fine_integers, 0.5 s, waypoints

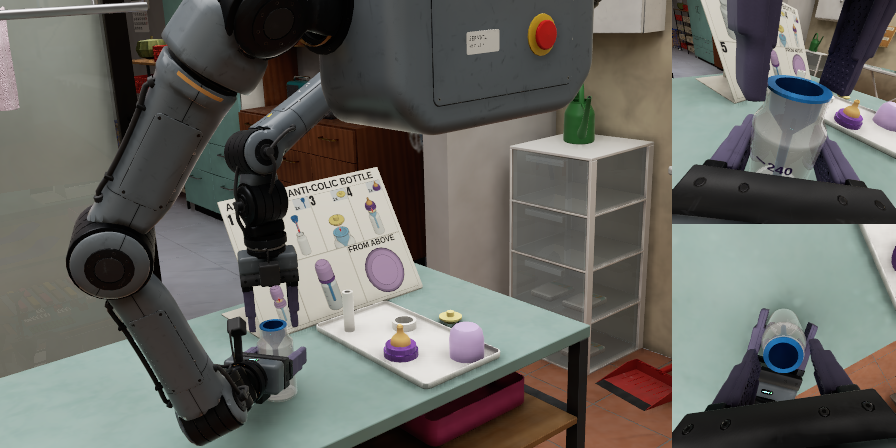R 354 86 140, 0 0 -100, -44 -90 0, 60. L 365 70 67, 57 -81 -14, -82 -58 0, 65. Base. Camera -696 661 654, 79 -54 -28, -58 -81 -6
35354,8615,14017,30576,-7102,66,5999,36532,7028,6738,17774,-9245,15470,6518,0,0,0

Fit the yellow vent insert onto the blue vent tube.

35500,6444,16101,30574,-7109,65,5699,36524,7023,6743,17780,-9237,15459,5538,0,-1,0
